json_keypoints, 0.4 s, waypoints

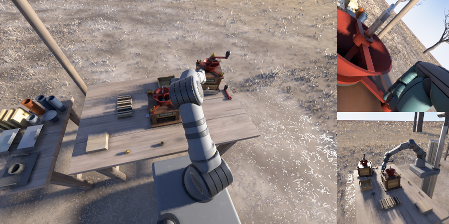R 590 1 943, 18 18 -97, 69 68 25, 0, tips 18 37 68, 15 38 104, 5 37 62. Base. Head -11 54. Camera 11 144 1524, 57 -12 -81, -20 -98 0
{"arm": {"points": [569.1, -20.9, 1059.0, 583.4, -5.9, 940.4, 597.1, 7.7, 945.5], "thumb": [17.9, 37.2, 67.6], "index": [14.9, 37.5, 103.6], "middle": [5.3, 36.8, 62.4]}, "base": [0.0, 0.0, 0.000], "head": [-0.200, 0.948]}

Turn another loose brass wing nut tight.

{"arm": {"points": [597.7, -22.2, 1058.5, 612.0, -7.2, 939.8, 625.7, 6.5, 944.9], "thumb": [17.9, 37.3, 67.7], "index": [14.3, 39.4, 104.2], "middle": [5.5, 37.0, 62.8]}, "base": [0.0, 0.1, 0.000], "head": [-0.200, 0.945]}
